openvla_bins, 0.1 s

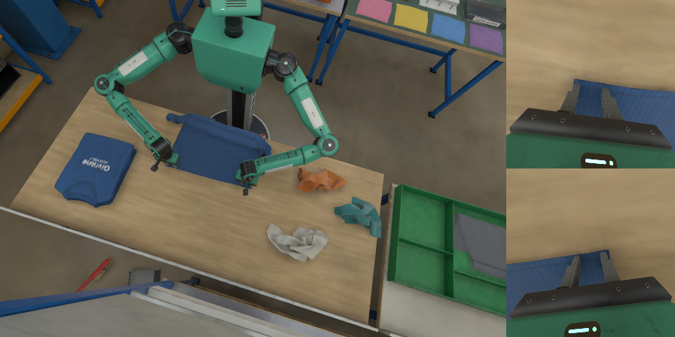R -438 -21 1383, -7 37 92, -97 -25 3, 36. L -37 83 1373, -7 37 93, -96 -28 4, 39. Base. Camera 2123, 8 -37 -93

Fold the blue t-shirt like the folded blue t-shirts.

128 128 130 128 128 128 89 128 128 129 128 128 128 91 128 128 128
